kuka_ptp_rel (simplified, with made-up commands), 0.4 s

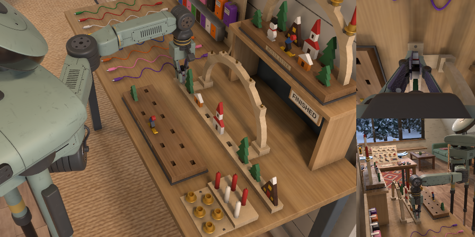R joints -48 98 90 70 83 93 91, 837 143 54, 0 0 -100, 93 -38 0, 11. Torso joints 610. Base. Camera -88 -684 1004, 53 49 -69, 68 -73 1

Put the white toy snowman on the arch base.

PTP_REL {A1 0.21, A2 2.06, A3 -1.36, A4 -0.89, A5 -1.40, A6 2.10, A7 0.37}
GRIP(0.0)
